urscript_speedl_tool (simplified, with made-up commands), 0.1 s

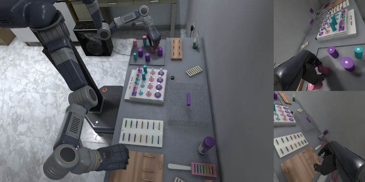R -144 634 139, 0 100 0, 95 0 31, 17, tips 15 24 124, 15 69 126, 6 44 74, -10 40 66, -21 39 60. L 15 814 934, 0 100 0, -49 0 87, 21, tips 14 -22 124, 15 -72 125, 7 -44 74, -10 -40 66, -22 -39 59. Base. Camera 881, -10 82 56, 99 12 0

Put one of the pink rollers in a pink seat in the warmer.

right: speedl(in_tool([0.000, 0.000, 0.000, 0.00, 0.00, 0.00]), a=5)
right: rq_move(209)
right: set_thumb([0.000, 0.000, 0.000])
right: set_index([0.000, 0.000, 0.000])
right: set_middle([0.000, 0.000, 0.000])
right: set_ring([0.000, 0.000, 0.000])
right: set_little([0.000, 0.000, 0.000])
left: speedl(in_tool([0.000, 0.000, 0.000, 0.00, 0.00, 0.00]), a=5)
left: rq_move(200)
left: set_thumb([0.000, 0.000, 0.000])
left: set_index([0.000, 0.000, 0.000])
left: set_middle([0.000, 0.000, 0.000])
left: set_ring([0.000, 0.000, 0.000])
left: set_little([0.000, 0.000, 0.000])
set_base([0.000, 0.000, 0.00])
